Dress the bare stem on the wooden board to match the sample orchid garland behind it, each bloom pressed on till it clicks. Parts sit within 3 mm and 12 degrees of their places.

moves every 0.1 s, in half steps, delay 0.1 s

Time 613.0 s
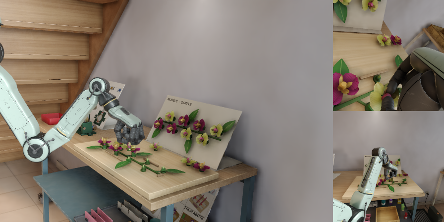C511 R468597552500600500596500474001t522540628i525567631m508553576r487551568e379602548

hold
R498516502500498500500
R497530505
R498530502500498500500
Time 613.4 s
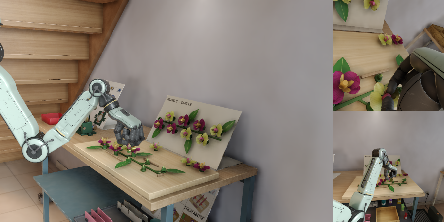C511 R468600552500600500597500474001t522540628i525567631m508553576r487551568e378602548

R500522500
R500516500
R500512500
R500510500
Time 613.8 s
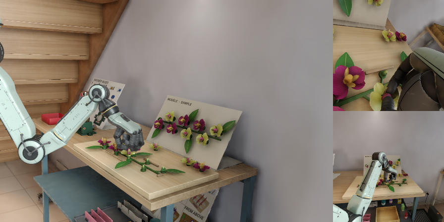C511 R468604552500600500597500475001t522540628i525567631m508553576r487551568e374604548

R500510500
R500512500
R498516500
R498518500
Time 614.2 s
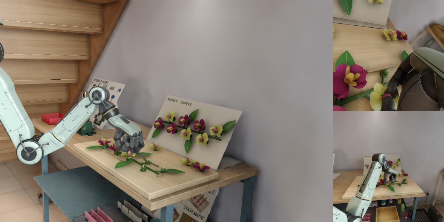C511 R468606552500600500597500475001t522540628i525567630m508553576r487551568e373605548

R498522500
hold
R498518500i501495499m500501499r500501500
R498508500
